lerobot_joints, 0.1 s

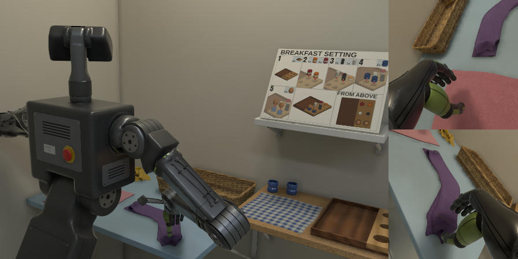R joints 0 58 -51 137 4 -48 41, 284 -127 56, 12 9 -99, 80 58 16, 51, tips 15 14 124, 21 79 125, 4 79 125, -12 80 122, -27 82 109. L joints 26 76 -47 104 90 -39 -28, 420 333 92, 1 -1 -100, -72 69 -1, 50, tips 15 -14 124, 21 -79 125, 4 -79 125, -13 -80 122, -27 -82 109. Torso joints 473. Base. Camera -708 -872 707, 81 53 -23, 55 -83 2
{"right_j1.pos": -0.4, "right_j2.pos": 57.5, "right_j3.pos": -51.5, "right_j4.pos": 137.1, "right_j5.pos": 3.6, "right_j6.pos": -47.8, "right_j7.pos": 40.6, "right_grip.pos": 53, "right_thumb_x.pos": 15.0, "right_thumb_y.pos": 13.8, "right_thumb_z.pos": 124.5, "right_index_x.pos": 20.8, "right_index_y.pos": 79.2, "right_index_z.pos": 125.4, "right_middle_x.pos": 4.2, "right_middle_y.pos": 79.5, "right_middle_z.pos": 125.5, "right_ring_x.pos": -12.2, "right_ring_y.pos": 79.8, "right_ring_z.pos": 121.6, "right_little_x.pos": -27.3, "right_little_y.pos": 81.6, "right_little_z.pos": 108.9, "left_j1.pos": 26.1, "left_j2.pos": 75.5, "left_j3.pos": -47.3, "left_j4.pos": 104.4, "left_j5.pos": 89.6, "left_j6.pos": -39.2, "left_j7.pos": -28.4, "left_grip.pos": 52, "left_thumb_x.pos": 15.1, "left_thumb_y.pos": -14.2, "left_thumb_z.pos": 124.4, "left_index_x.pos": 21.1, "left_index_y.pos": -79.3, "left_index_z.pos": 125.2, "left_middle_x.pos": 4.1, "left_middle_y.pos": -79.5, "left_middle_z.pos": 125.0, "left_ring_x.pos": -12.7, "left_ring_y.pos": -80.3, "left_ring_z.pos": 121.9, "left_little_x.pos": -27.2, "left_little_y.pos": -81.9, "left_little_z.pos": 108.8, "t1.pos": 473.1, "forward.pos": 0.0, "left.pos": 0.0, "turn_left.pos": 0.0}

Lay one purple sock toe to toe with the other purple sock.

{"right_j1.pos": 4.4, "right_j2.pos": 54.8, "right_j3.pos": -54.1, "right_j4.pos": 135.5, "right_j5.pos": 10.3, "right_j6.pos": -54.5, "right_j7.pos": 36.7, "right_grip.pos": 53, "right_thumb_x.pos": 15.2, "right_thumb_y.pos": 13.7, "right_thumb_z.pos": 124.5, "right_index_x.pos": 20.8, "right_index_y.pos": 79.2, "right_index_z.pos": 125.4, "right_middle_x.pos": 4.3, "right_middle_y.pos": 79.5, "right_middle_z.pos": 125.5, "right_ring_x.pos": -12.1, "right_ring_y.pos": 80.3, "right_ring_z.pos": 121.4, "right_little_x.pos": -27.2, "right_little_y.pos": 81.6, "right_little_z.pos": 108.8, "left_j1.pos": 26.2, "left_j2.pos": 75.5, "left_j3.pos": -47.4, "left_j4.pos": 104.4, "left_j5.pos": 89.1, "left_j6.pos": -39.3, "left_j7.pos": -28.1, "left_grip.pos": 52, "left_thumb_x.pos": 15.1, "left_thumb_y.pos": -13.8, "left_thumb_z.pos": 124.4, "left_index_x.pos": 20.9, "left_index_y.pos": -79.3, "left_index_z.pos": 125.0, "left_middle_x.pos": 4.3, "left_middle_y.pos": -79.5, "left_middle_z.pos": 125.2, "left_ring_x.pos": -12.6, "left_ring_y.pos": -80.3, "left_ring_z.pos": 121.9, "left_little_x.pos": -27.1, "left_little_y.pos": -81.9, "left_little_z.pos": 108.8, "t1.pos": 473.2, "forward.pos": 0.0, "left.pos": 0.0, "turn_left.pos": 0.0}
